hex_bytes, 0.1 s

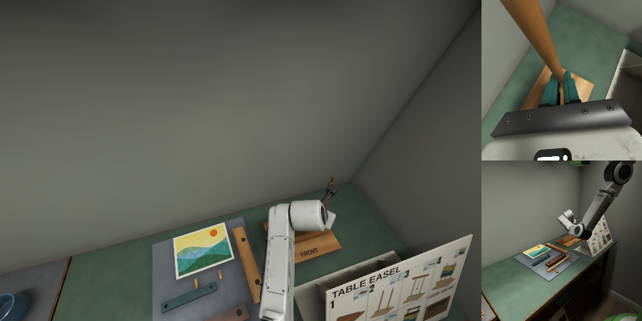R 289 596 295, 53 75 39, 75 -20 -62, 13. Base. Camera 721, 0 73 68, 100 0 0

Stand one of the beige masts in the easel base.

800800800800800800B41800800800
